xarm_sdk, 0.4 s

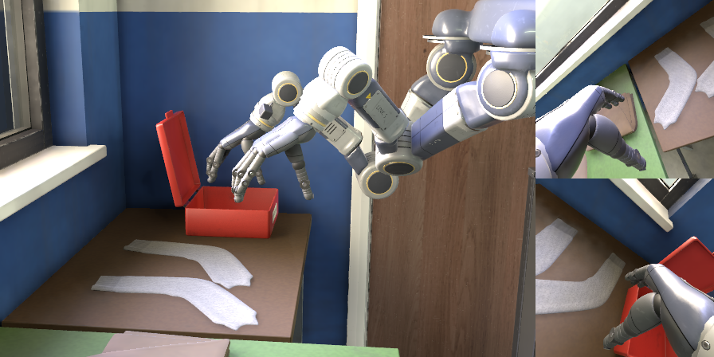R 552 -213 981, 0 0 -100, 98 -20 0, 96, tips 15 -12 123, 21 106 124, 4 106 125, -13 107 122, -28 104 102. L 471 187 1053, 0 0 -100, -100 0 0, 96, tips 15 12 123, 21 -106 124, 4 -106 125, -13 -107 122, -28 -104 102. Base. Camera 488 1343 1362, 0 -97 -24, -100 0 0
right.set_servo_cartesian([552.2, -213.4, 980.8, -179.9, -0.2, 78.7])
right.set_gripper_position(850)
right.move_thumb(15.0, -12.0, 123.1)
right.move_index(21.1, 105.7, 124.2)
right.move_middle(4.0, 106.3, 125.3)
right.move_ring(-12.5, 106.7, 121.6)
right.move_little(-28.1, 104.4, 102.2)
left.set_servo_cartesian([470.8, 187.0, 1053.1, -179.9, 0.0, -90.0])
left.set_gripper_position(850)
left.move_thumb(15.1, 12.0, 123.1)
left.move_index(21.1, -105.7, 124.2)
left.move_middle(4.0, -106.2, 125.3)
left.move_ring(-12.5, -106.9, 121.5)
left.move_little(-28.1, -104.4, 102.2)
base.move(0.0, 0.0, 0.0)

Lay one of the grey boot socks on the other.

right.set_servo_cartesian([556.6, -213.8, 978.3, -179.6, -0.2, 78.7])
left.set_servo_cartesian([475.6, 186.4, 1050.9, -180.2, 0.1, -90.0])
base.move(86.9, -2.0, -1.7)
